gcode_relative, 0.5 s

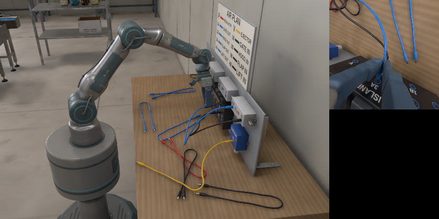R 639 111 913, 14 -32 -94, -12 93 -34, 8. Base. Camera 414 -1222 1663, 0 87 -50, 100 -1 -1

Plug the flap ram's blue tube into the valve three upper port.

G91 G1 X1.9 Y-0.1 Z-1.6 A0.0 B0.0 C0.0 S5.9
